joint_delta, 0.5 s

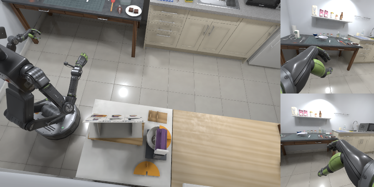R joints -16 44 5 128 48 -31 36, 440 -227 970, 42 61 -67, 89 -14 44, 92, tips 15 -7 124, 21 100 126, 4 100 125, -12 101 122, -28 100 104. L joints -9 12 13 136 24 -58 44, 453 240 983, 57 -52 -63, -80 -53 -29, 26, tips 15 -26 124, 24 -67 125, 7 -67 126, -10 -40 66, -21 -39 60. Torso joints 451. Base. Camera -242 -1102 2295, 43 15 -89, 47 -88 8

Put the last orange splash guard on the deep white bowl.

R505498496498497497501499t500500500i500500500m500499500r500500500l500500501 L502501500496501501500501t500500500i500500500m500500500r500500500l501500499 B368462393
